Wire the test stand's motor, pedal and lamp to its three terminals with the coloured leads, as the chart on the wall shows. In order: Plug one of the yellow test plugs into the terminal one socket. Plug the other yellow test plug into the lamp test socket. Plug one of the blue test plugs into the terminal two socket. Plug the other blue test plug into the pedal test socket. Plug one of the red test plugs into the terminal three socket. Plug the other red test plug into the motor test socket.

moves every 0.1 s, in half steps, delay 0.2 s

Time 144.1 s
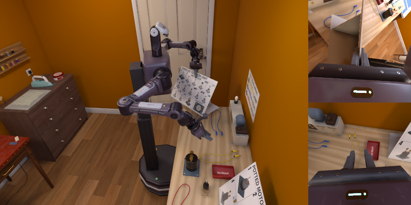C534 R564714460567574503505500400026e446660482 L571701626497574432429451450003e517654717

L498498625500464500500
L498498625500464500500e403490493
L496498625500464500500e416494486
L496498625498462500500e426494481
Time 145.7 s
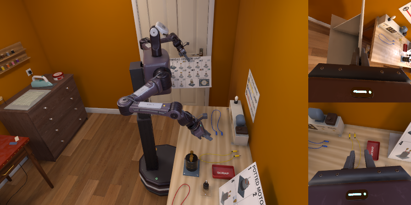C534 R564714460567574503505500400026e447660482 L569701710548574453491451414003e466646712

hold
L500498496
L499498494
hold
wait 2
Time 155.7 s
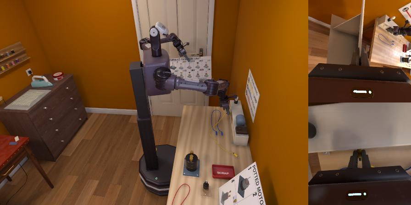C534 R629764572532595493478500402011e575665519 L570701710549574453492450414003e465647712

hold
hold
R494498499500500500516
hold
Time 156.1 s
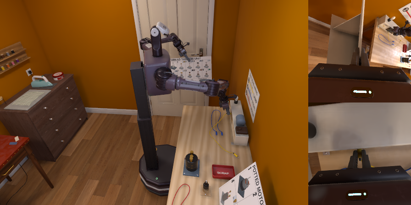C534 R629764572532594493478500402011e575665518 L570701709549574453492450414003e465647712

hold
hold
hold
hold
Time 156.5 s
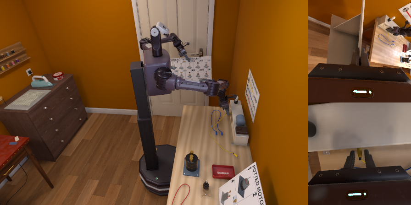C534 R629764573532594493478500402027e575665518 L570701709549574453492450414003e465647712

R498496498500500500504
R486484501
R472468503500502500508
R453450494
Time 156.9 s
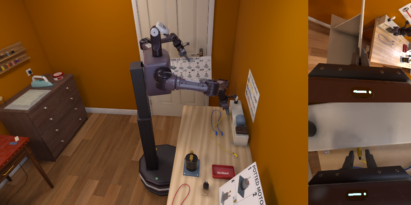C534 R628763573532594492478500402031e575665518 L570701709549574453492450414003e465647712

R442440479500504500500
R450460436500512500500e484476441
R464486397500520500500e475480422
R474500376500522500500e464490413
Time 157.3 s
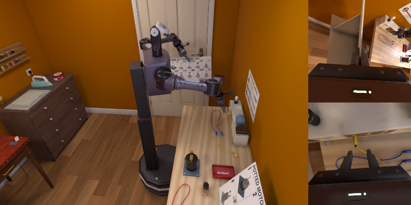C534 R618752570532594492476500403039e574661512 L570701710549574453492450414003e465647712

R478504374500520500500
R480504373500522500500
R478506376498524500500
R478506376498524500500
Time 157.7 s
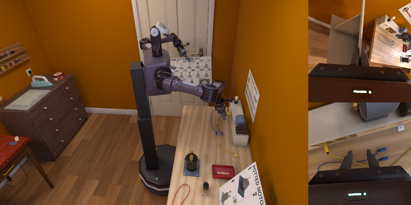C534 R612753540531594486458500409039e562658487 L570701709549574453492450414003e465647712

R480506375500526500500
R482508373500530500500e443490449
R482510373500532500500
R486508375500538500500
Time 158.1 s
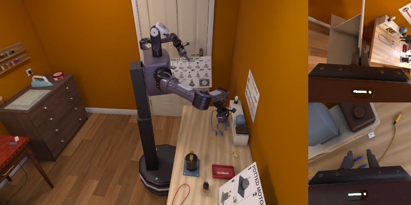C534 R609754516528594480443500418039e552658476 L570701710549574453492450414003e465647712

R486510377498542500500
R492510394498546498500
R496512420500546498500
R499510446500536500500
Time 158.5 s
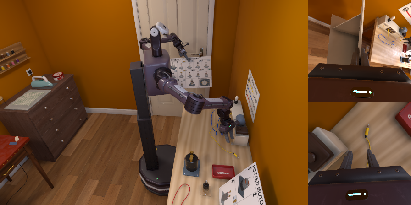C534 R606756489520594472421499439039e540657468 L570701709549574453492450414003e465647712

R501504466498522500500
R498500484498512498500
hold
R496500498500500500500
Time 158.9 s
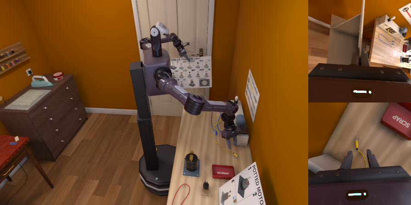C534 R606758478514594468409499459039e540658467 L570701709549574453492450414003e465647712

hold
R500502498
R501512494
R503526488
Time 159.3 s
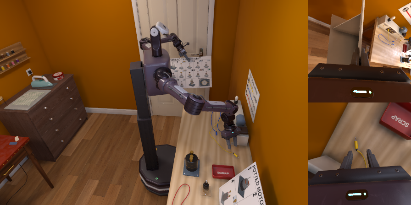C534 R606758478514594468408500460039e540658468 L570701709549574453492450414003e465647712

R504540484
R506548481e517514512
R504542484e517510512
R503530492
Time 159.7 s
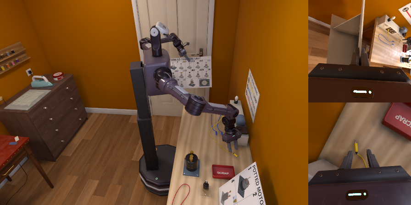C534 R607765475513594468408499460039e541660468 L570701709549574453492450414003e465647712

R499524494
R500520496
R500510498
hold
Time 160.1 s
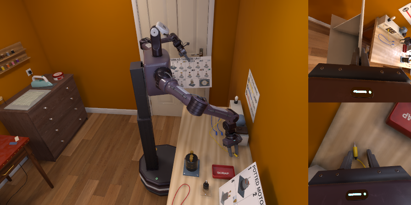C534 R608772473514594468408499460039e544662471 L570701709549574453492450414003e465647712

hold
R498500498500500500462
hold
hold
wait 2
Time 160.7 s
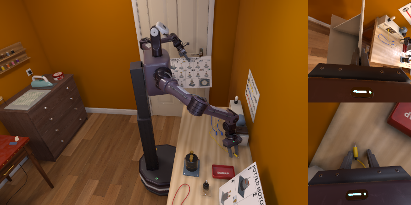C534 R609773473514594468408500460035e545663471 L570701709549574453492450414003e465647712

hold
hold
hold
hold
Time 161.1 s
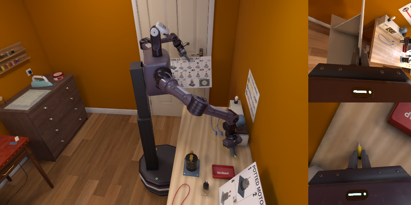C534 R608773473514594468408500460011e545663471 L570701709549574453492450414003e465647712

hold
R498478498
R498454500
R499428512502496500500
R498408526500492500500
R501402556500488500500
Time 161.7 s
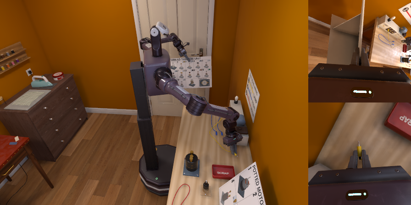C534 R608764474514594468409500459011e542659468 L570701709549574453492450414003e465647712

R502408582500484500500
R501418598500480502500e530472519
R502428608500478502500e545460530
R503446616500476500500e556444543
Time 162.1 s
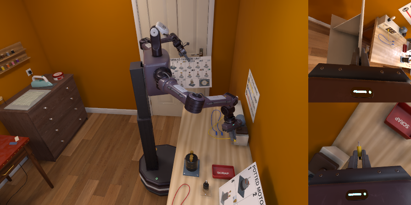C534 R609744491518594471415500448011e542653469 L570701709549574453492450414003e465647712

R504464622500474500500e566434560
R502480626500472500500e569452570
R500492627500472500500e565474574
R500500629500472500500e564482582
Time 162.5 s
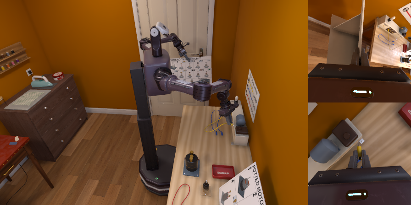C534 R610736514523594473425500434011e552643476 L570701709549574453492450414003e465647712

R502500628500472500500e559478591
R502500626502472500500e551484594
R502500626502472500500e543496592
R500506629502472500500e540510599
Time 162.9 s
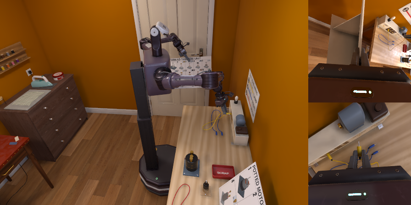C534 R611735543528594478441499420011e566638495 L570701709549574453492450414003e465647712

R500518625500474500500e534518599
R501534620500474500500e528530602
R501552614502474500500e519540599
R502568606502476500500e511552591
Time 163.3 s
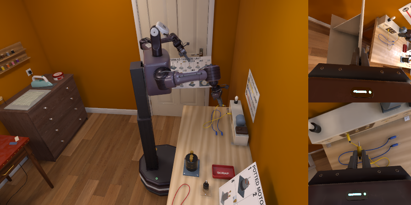C534 R611739572531594484458499409011e574639516 L570701710549574453492450414003e465647712

R503578592502480498500e504564584
R514574567502484498500 Le504502504
R526564540502488498500
R531546513
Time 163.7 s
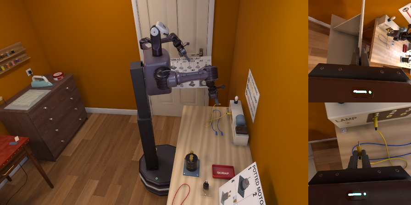C534 R612754595533594490474499403011e577650537 L570701710549574453492450414003e465646712

R531526493
R519512488
hold
hold
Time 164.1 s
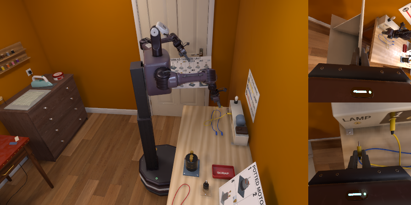C534 R619764598534594492478500402011e576658543 L570701709549574453492450414003e465647712

hold
R518498494
R537498488
R539498488
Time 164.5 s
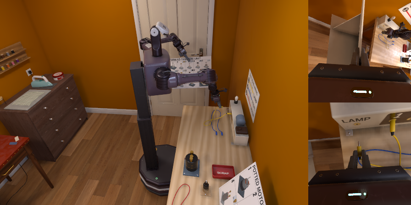C534 R620764598534594492478500402011e576658543 L570701710549574453492450414003e465647712

R533498489
R523498492
R520498494
R520498494
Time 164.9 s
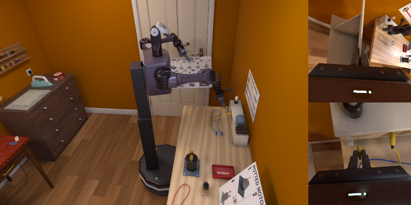C534 R628764596534594492478500403011e576659544 L570701709549574453492450414003e465647712

R519498492
R525498492
R527498491
R525498492
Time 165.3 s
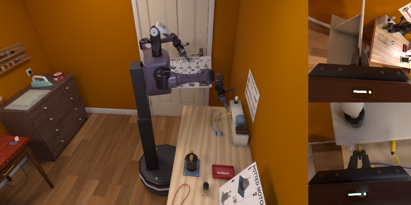C534 R632764595533594492478499402011e575660546 L569701709549574453492450414003e465647712

R519498492
R506498495
R496498498
R494498499
